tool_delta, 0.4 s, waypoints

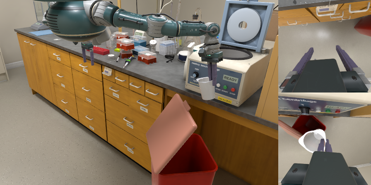R 327 411 920, 15 98 -12, 66 -18 -73, 4. L -351 519 1509, 0 100 0, 72 0 -69, 80. Camera 1460, 0 45 89, 100 0 0

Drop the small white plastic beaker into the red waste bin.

R496481603500500499496 L500500604
